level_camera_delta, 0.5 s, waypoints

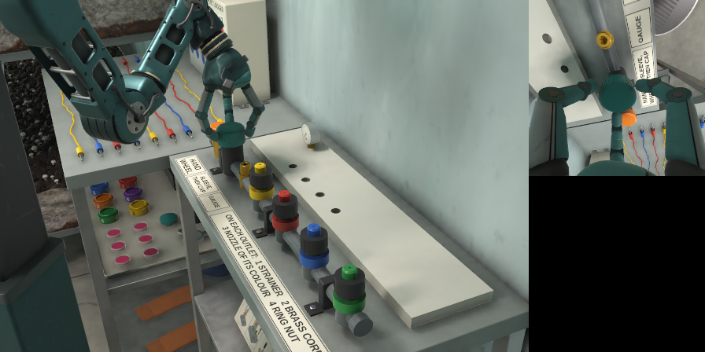R -93 494 1101, 0 100 0, -92 0 40, 63, tips 0 -40 152, 35 20 152, -35 20 152. Base. Camera 1468, -2 48 87, 100 5 0

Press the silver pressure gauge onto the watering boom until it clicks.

R534457520500488500502t500499501i501500500m499501500 B500500500
